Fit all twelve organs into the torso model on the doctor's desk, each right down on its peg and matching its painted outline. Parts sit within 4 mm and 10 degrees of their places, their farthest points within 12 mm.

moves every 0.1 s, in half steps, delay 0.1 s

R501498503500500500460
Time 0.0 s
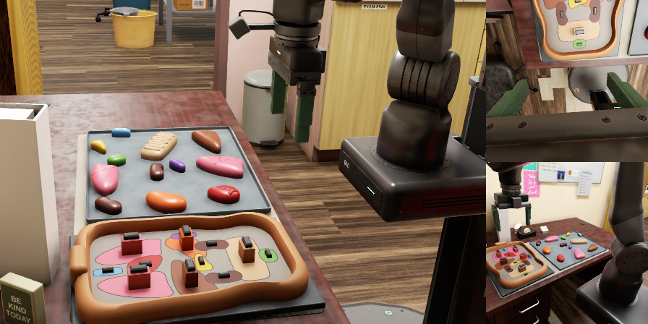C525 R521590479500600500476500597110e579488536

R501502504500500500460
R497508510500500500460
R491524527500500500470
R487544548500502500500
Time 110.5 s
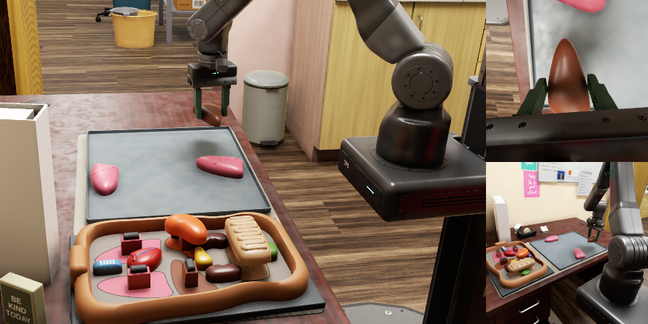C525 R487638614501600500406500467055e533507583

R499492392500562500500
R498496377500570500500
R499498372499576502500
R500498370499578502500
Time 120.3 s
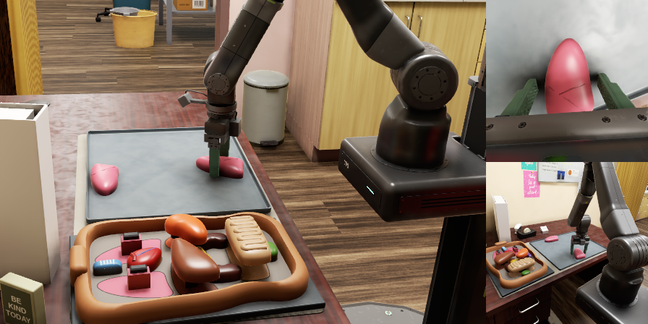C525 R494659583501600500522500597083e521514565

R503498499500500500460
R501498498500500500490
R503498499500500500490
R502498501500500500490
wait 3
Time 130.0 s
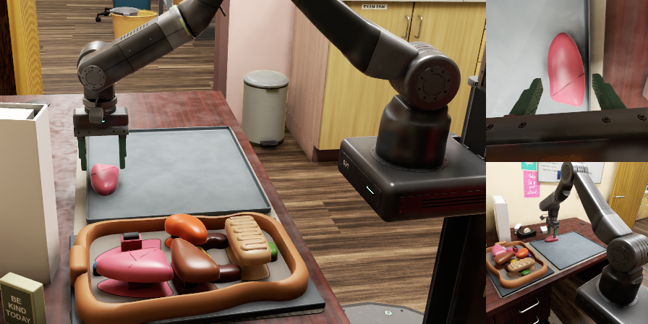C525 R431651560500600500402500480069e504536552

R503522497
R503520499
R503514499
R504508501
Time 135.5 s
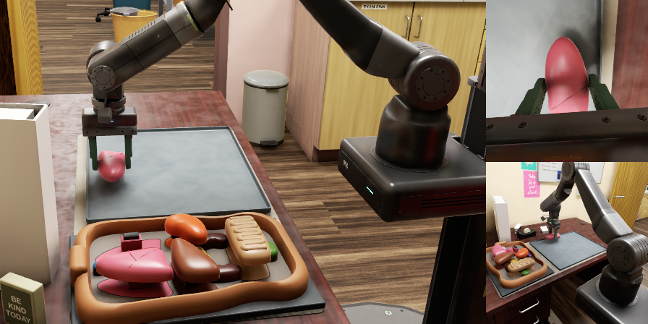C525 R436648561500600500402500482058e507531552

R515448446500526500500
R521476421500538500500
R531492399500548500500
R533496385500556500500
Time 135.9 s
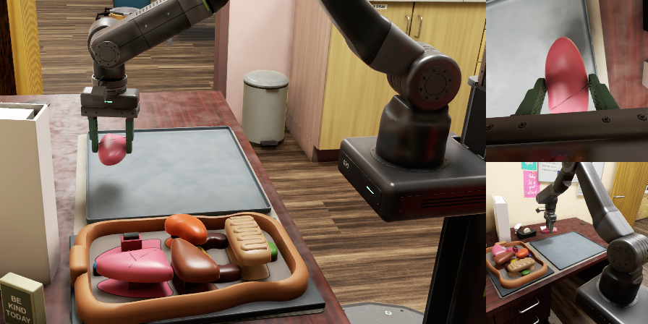C525 R439637549500600500400500501058e514524546

R536496377500560500500
R536498375500560500500
R536498375498560499500
R536500377498560499500
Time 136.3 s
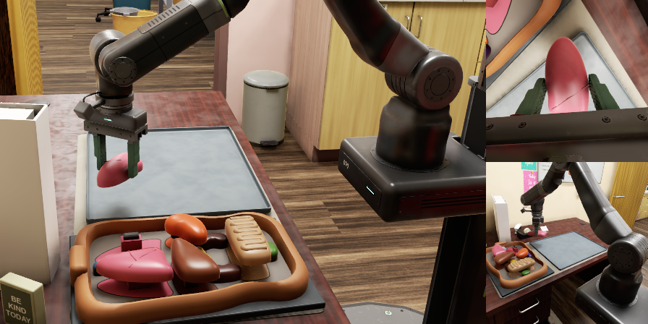C525 R446637523500600501410500543058e519522533

R534502383500558500500
R532506388500554500500
R527506410498546499500
R520504433497534501500
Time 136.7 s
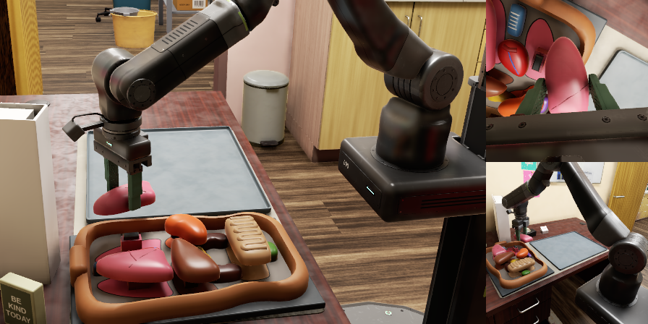C525 R453638497500600501436499577058e524524519

R512502462498520499500
R507500483500510500500
hold
hold
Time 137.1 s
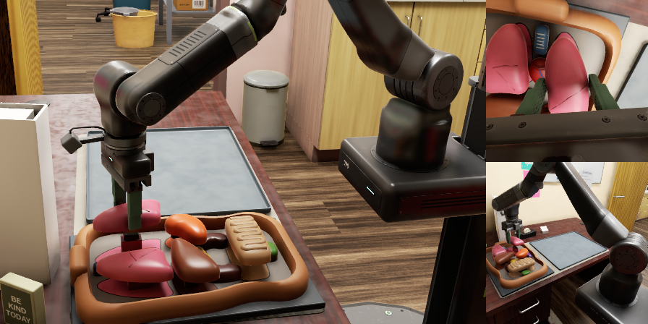C525 R456639486500600500451500587058e526525514

hold
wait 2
R499496504
hold
hold
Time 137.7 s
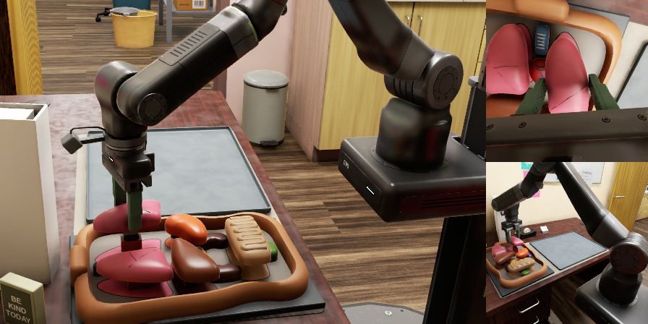C525 R456639486500600500451500587058e526525514

hold
R503508503
R503518503498500499500
R503522503
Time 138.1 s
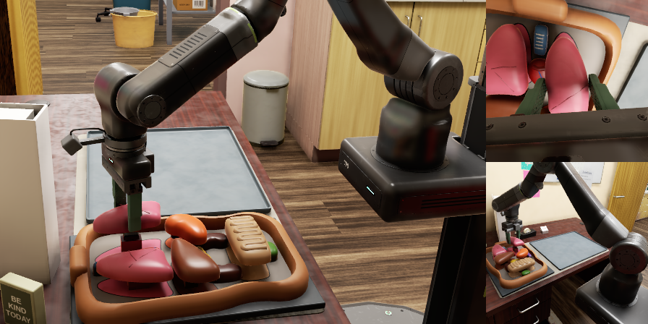C525 R456640487500600500451500587058e525526514

R502522501
R502522501
R502520501
R501518503
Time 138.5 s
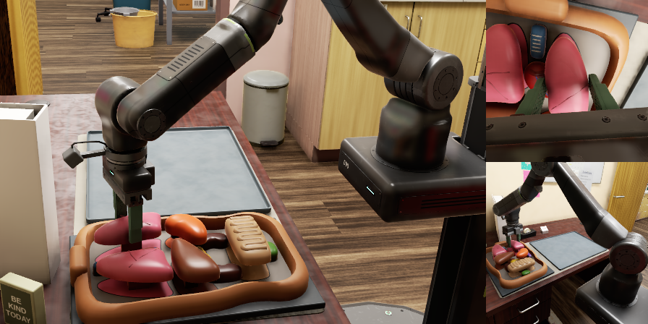C525 R456646487500600499451501587058e524528513

R501518503
R501514503
hold
hold
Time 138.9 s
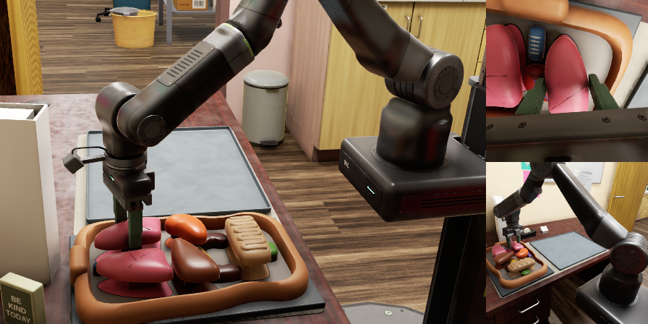C525 R456648487500600499451501587058e523530512

R503506503
R503502503500500500511
hold
hold
hold
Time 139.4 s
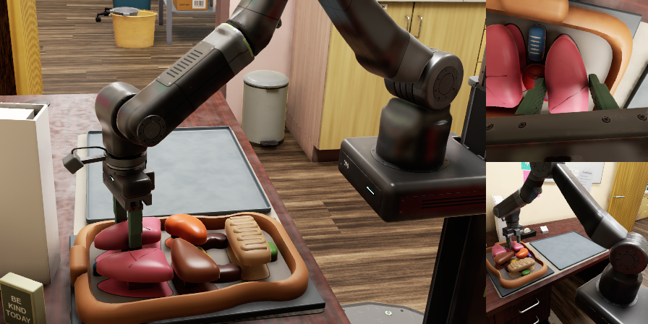C525 R456648487500600499451501587059e523530512

hold
hold
R502494501
R502488501
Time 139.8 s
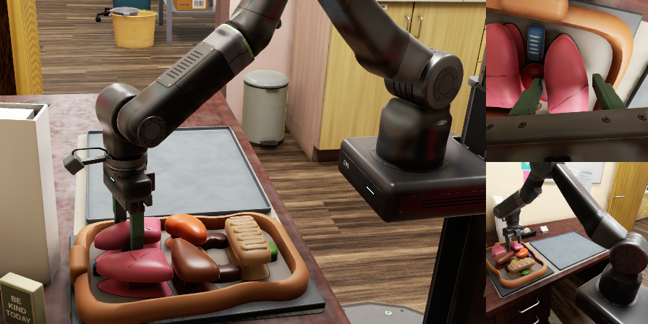C525 R456648487500600499451501587069e523530512

R501476503
R501448503
R502422501498500499540
R515404501
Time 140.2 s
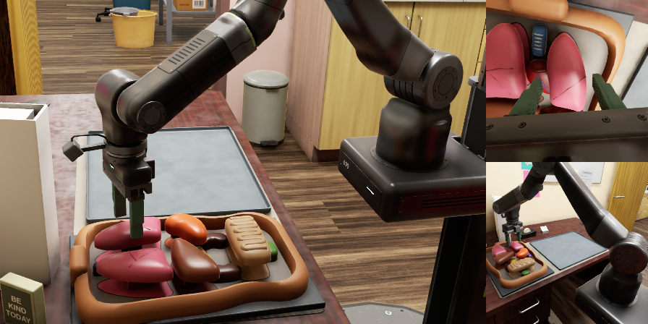C525 R456640487500600499451501587069e525527514

R528394503500500500500
R556390501
R584394502
R602408502
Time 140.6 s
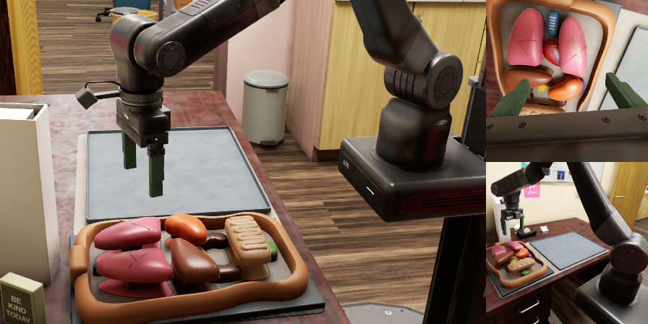C525 R465618487500600499451501587109e536513519

R609426502
R598454502503500499500
R577480502
R548494501
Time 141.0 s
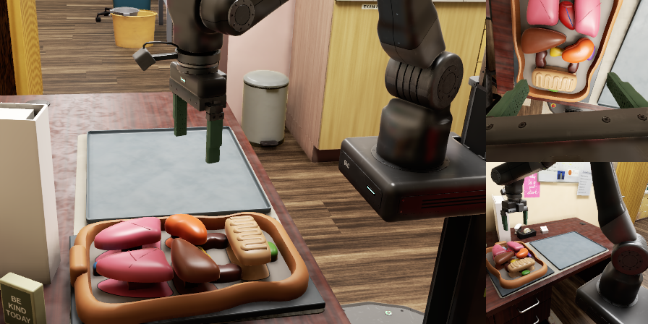C525 R487604487500600500451500587109e555499526

R525498502
hold
R504500501
hold
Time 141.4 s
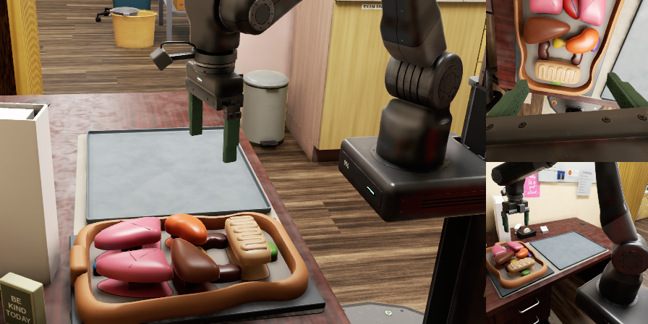C525 R491604487500600500451500587109e559496527

hold
hold
hold
hold
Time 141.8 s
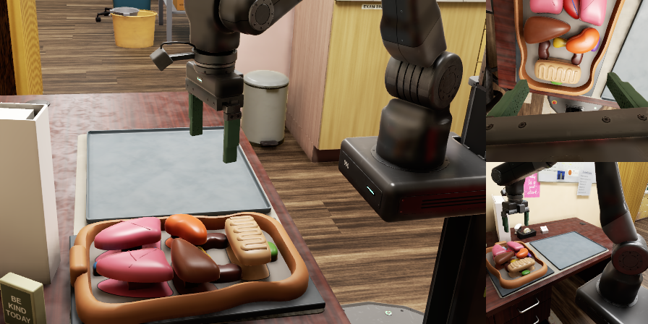C525 R491604487501600500451500587109e559496527

hold
hold
hold
hold
